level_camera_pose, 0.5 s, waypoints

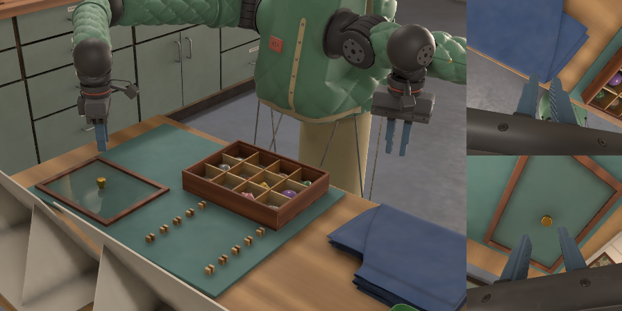R -308 681 1328, 1 100 1, 9 1 -100, 36. L 327 591 1123, 0 100 0, -92 0 40, 16. Base. Camera 822, 0 48 88, 100 0 0
R423670582501600501509501400036 L582648531500600500408500540016 B500500500

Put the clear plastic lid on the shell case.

R419670582500600501509501400036
